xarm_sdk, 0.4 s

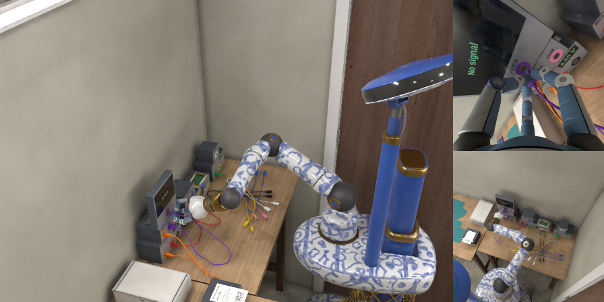R 670 153 1034, 88 -10 -46, -45 11 -89, 8, tips 0 -5 143, 14 4 145, -15 5 145. Base. Camera 140 1453 2189, 20 -82 -54, -98 -21 -4
arm.set_servo_cartesian([670.3, 152.8, 1033.6, -117.6, 3.1, -98.4])
arm.set_gripper_position(47)
arm.move_thumb(0.0, -4.6, 143.0)
arm.move_index(14.4, 3.9, 145.0)
arm.move_middle(-15.4, 5.2, 144.8)
base.move(0.0, 0.0, 0.0)

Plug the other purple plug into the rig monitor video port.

arm.set_servo_cartesian([673.4, 152.7, 1034.4, -116.9, 3.8, -98.3])
arm.set_gripper_position(0)
arm.move_thumb(0.0, -1.6, 141.0)
arm.move_index(-8.7, 1.1, 132.0)
arm.move_middle(7.6, 1.3, 132.8)
base.move(0.2, 0.0, 0.0)
